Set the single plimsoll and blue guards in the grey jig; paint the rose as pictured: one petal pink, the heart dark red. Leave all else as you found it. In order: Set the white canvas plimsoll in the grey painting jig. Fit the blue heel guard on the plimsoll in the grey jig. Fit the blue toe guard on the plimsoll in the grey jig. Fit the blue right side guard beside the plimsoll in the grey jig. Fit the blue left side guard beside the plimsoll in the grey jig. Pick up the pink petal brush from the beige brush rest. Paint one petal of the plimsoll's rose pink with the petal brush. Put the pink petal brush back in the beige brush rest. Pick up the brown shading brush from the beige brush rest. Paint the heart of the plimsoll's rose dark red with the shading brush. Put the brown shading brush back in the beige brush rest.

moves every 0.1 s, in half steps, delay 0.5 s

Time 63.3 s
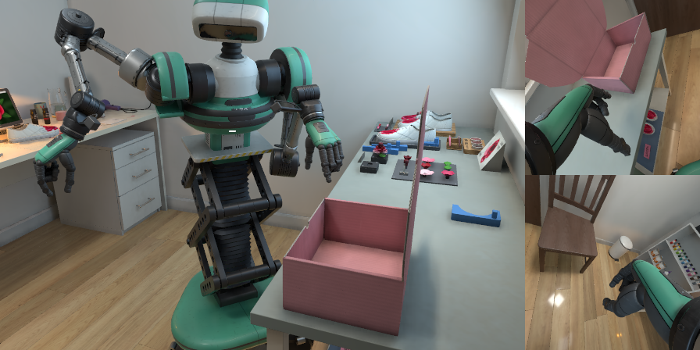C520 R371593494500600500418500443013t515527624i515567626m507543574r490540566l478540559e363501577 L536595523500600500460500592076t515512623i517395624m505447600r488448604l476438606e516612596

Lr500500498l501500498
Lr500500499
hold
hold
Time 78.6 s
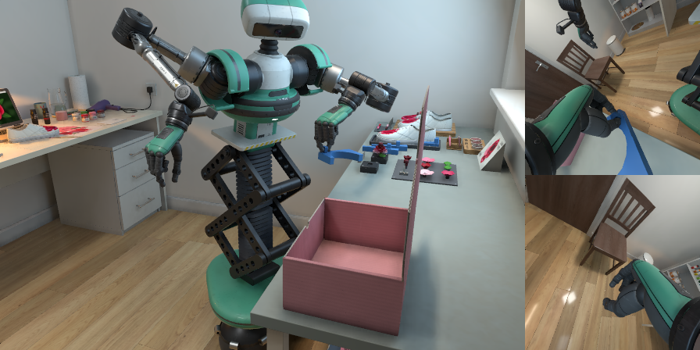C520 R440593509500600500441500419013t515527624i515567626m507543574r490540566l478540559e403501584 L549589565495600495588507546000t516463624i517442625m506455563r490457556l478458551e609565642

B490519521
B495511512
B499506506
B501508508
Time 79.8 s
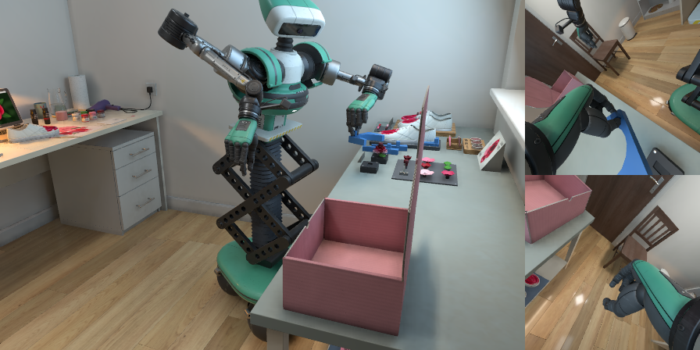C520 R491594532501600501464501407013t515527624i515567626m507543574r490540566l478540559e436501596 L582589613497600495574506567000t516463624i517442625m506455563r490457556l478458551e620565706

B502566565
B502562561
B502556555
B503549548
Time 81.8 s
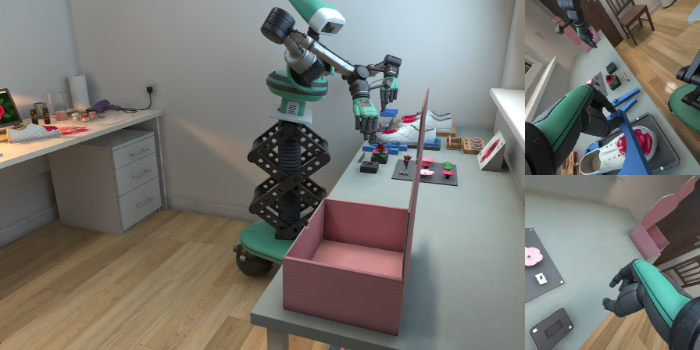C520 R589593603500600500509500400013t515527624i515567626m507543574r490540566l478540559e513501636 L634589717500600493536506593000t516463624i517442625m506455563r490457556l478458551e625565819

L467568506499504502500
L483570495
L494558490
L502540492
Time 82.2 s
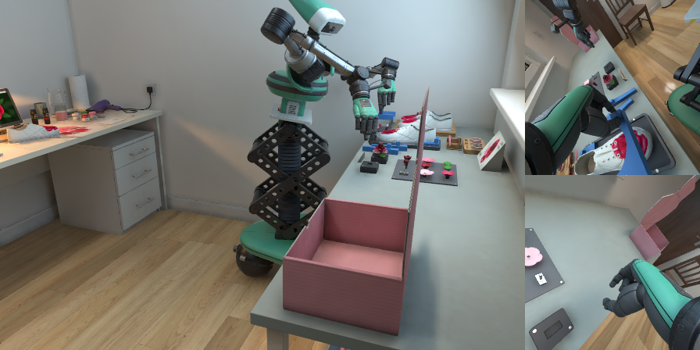C520 R589593602500600500509500400013t515527624i515567626m507543574r490540566l478540559e513501636 L631593718500600493536506593000t516463624i517442625m506455563r490457556l478458551e624566820

L503520497
hold
hold
hold
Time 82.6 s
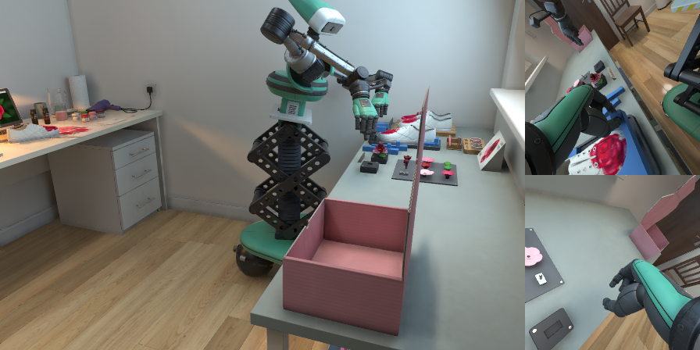C520 R589593602500600500509500400013t515527624i515567626m507543574r490540566l478540559e513501636 L625608719498600493538507592000t516463624i517442625m506455563r490457556l478458551e620573824

hold
L499504502499500498500
L499510504497500497500
L501514504495500497500
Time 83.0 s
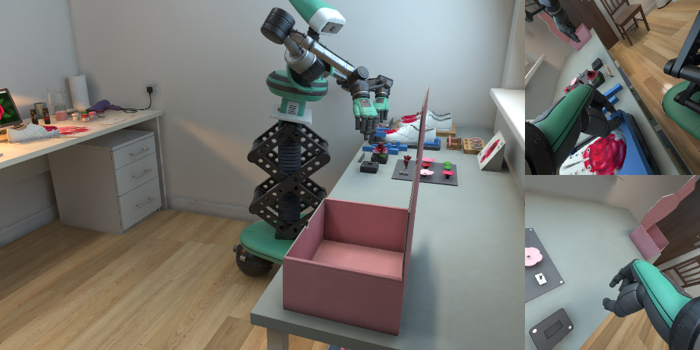C520 R589593602500600500509500400013t515527624i515567626m507543574r490540566l478540559e513501636 L626612718498600493538507592000t516463624i517442625m506455563r490457556l478458551e619575823

L501512504495500497500
L502508499i505527487
L506504493
L508502492
L508502492
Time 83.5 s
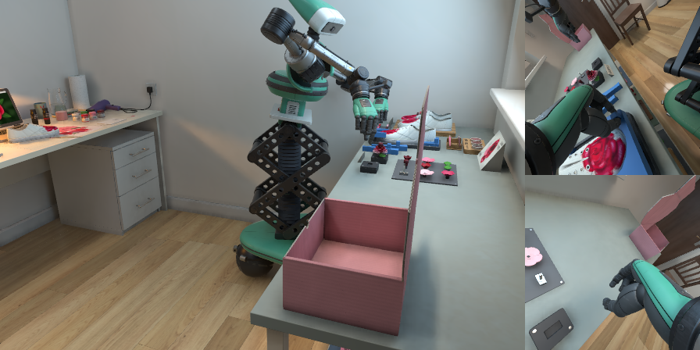C520 R589593602500600500509500400013t515527624i515567626m507543574r490540566l478540559e513501636 L626613719500600491538508592000t516463624i517442625m506455563r490457556l478458551e618576824

L503506495498500499500
L500508500496502501500
L501510504
L501510502498500501500
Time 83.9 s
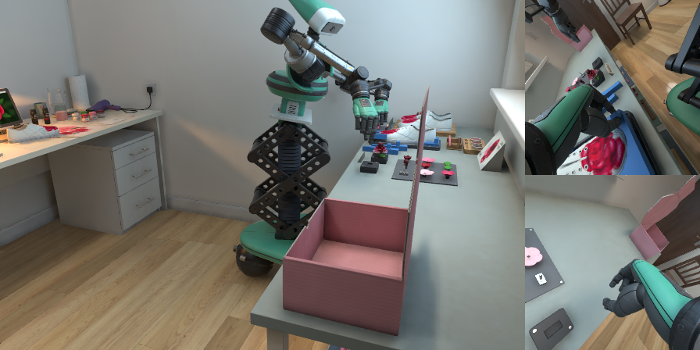C520 R589593602500600500509500400013t515527624i515567626m507543574r490540566l478540559e513501636 L627615718501599490538509592000t516463624i516442625m506455563r490457556l478458551e617577825

L503506503498498501500
L502502507
L502498509500498500500
L502500509
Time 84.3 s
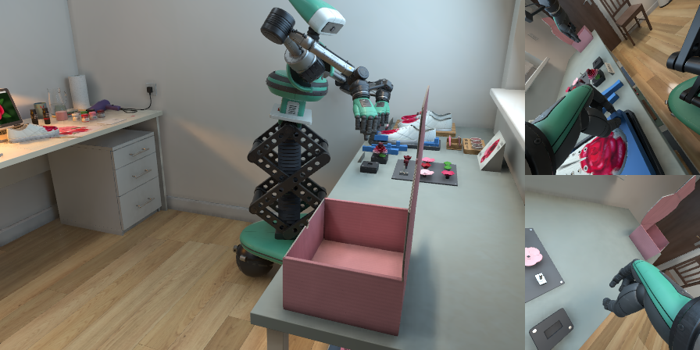C520 R589593602500600500509500400013t515527624i515567626m507543574r490540566l478540559e513501636 L627616717501599488538511592000t517463624i516442625m506455563r490457556l478458551e617578824

L505500505500498500500
hold
hold
hold
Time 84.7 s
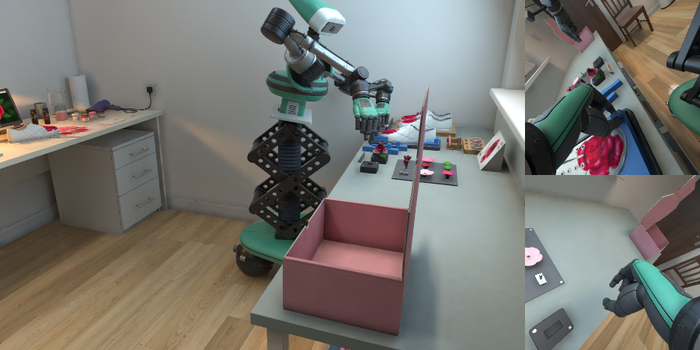C520 R589593602500600500509500400013t515527624i515567626m507543574r490540566l478540559e513501636 L628617718500599487538512592000t516463624i516442625m506455563r490457556l478458551e616578825

L501506502505498497500
L501510502509498496500e510490494
L502510501512500495500
L502510501512500495500
L501512502512498495500
L501510502510498494500t503476489
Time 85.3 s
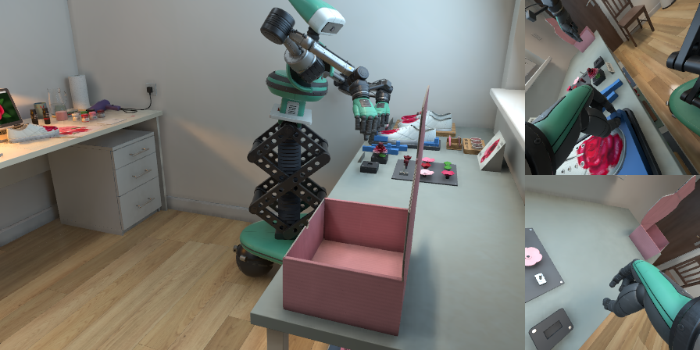C520 R589593602500600500509500400013t515527624i515567626m507543574r490540566l478540559e513501636 L628617718500599486537513592000t516463624i516442625m506455563r490457556l478458551e616578826

L498506506507498496500
L496504507
hold
L500502506
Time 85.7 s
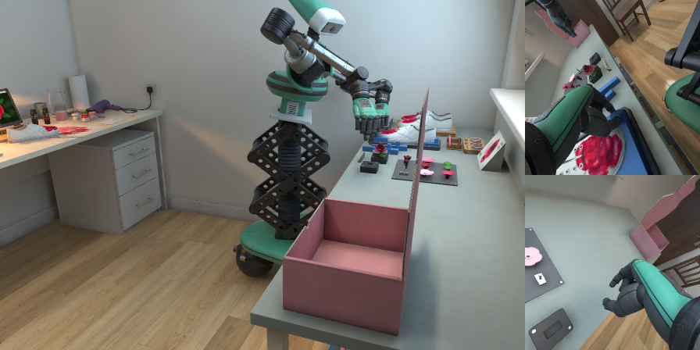C520 R589593602500600500509500400013t515527624i515567626m507543574r490540566l478540559e513501636 L627619718503600493537505593000t516462624i516442625m506455563r490457556l478458551e618577823

hold
hold
L499500502500500500500
hold
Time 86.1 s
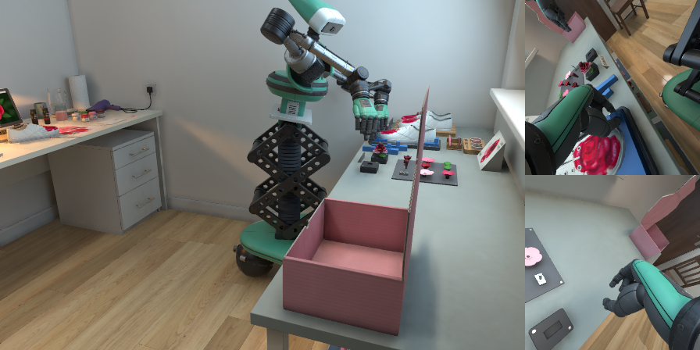C520 R589593602500600500509500400013t515527624i515567626m507543574r490540566l478540559e513501636 L627620718505600498536500593000t515462624i516441625m506455563r490457556l478458551e619576822

hold
L501500502
L500500500500500500500
hold
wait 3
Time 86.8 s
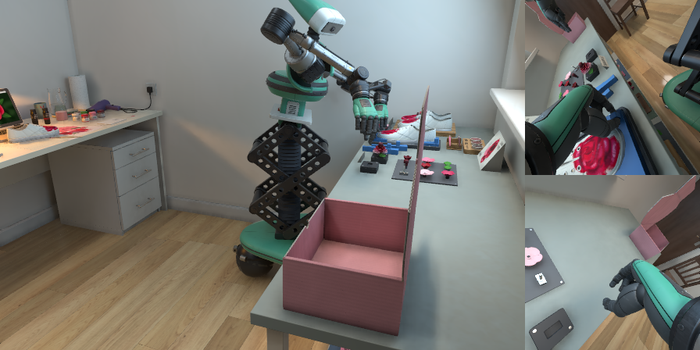C520 R589593602500600500510500400013t515527624i515567626m507543574r490540566l478540559e513501636 L627620718505600497536501593000t515462624i516442625m506455563r490457556l478458551e619577822

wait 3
Lt503480492i504523489
Lt501492498i502509497
Lt500501500i499500500
Lt499501500i499499500
Lt500501500i499498500
Lt500502500i500498500
Lt500505500i499496500m500500501r500500501l500500501
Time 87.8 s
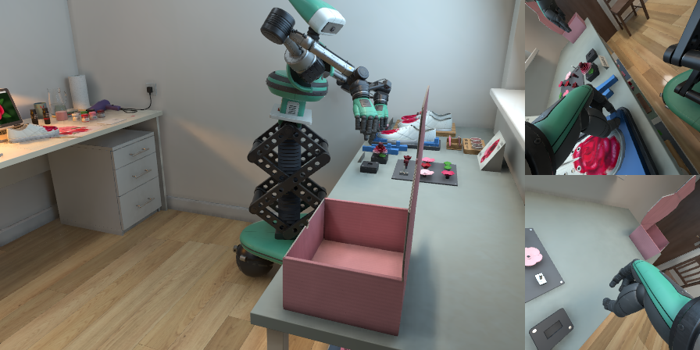C520 R589593602500600500509500400013t515527624i515567626m507543574r490540566l478540559e513501636 L627620718505600497536501593000t515463624i516442625m506455563r490457556l478458551e619577822

Lt500506500i499495500m500501505r500500503l500501504
Lt500504500m500501504r500501504l500501503
Li500499500m500501507r500502507l501502505
L500496500i500501500l500500503
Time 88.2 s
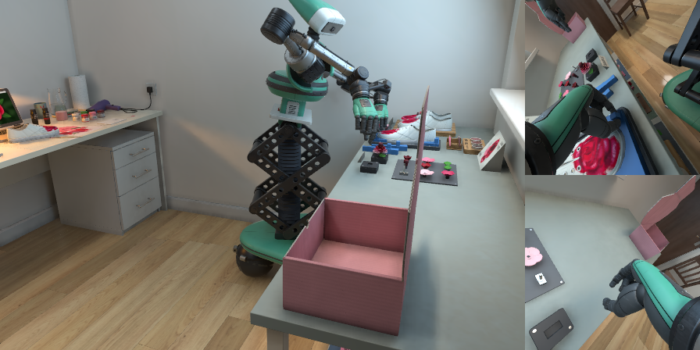C520 R589593602500600500509500400013t515527624i515567626m507543574r490540566l478540559e513501636 L627620718505600497536501593003t515465624i516439626m506455563r490457556l478458551e619577822

L501482502502500501500m500499504r500500503l500500503
L501464502502498501500t500503500i500499500m500500502r500500502l500500502
L503458482501482502500i500498500m500500502r500500502
L503462457502464507500m500500502
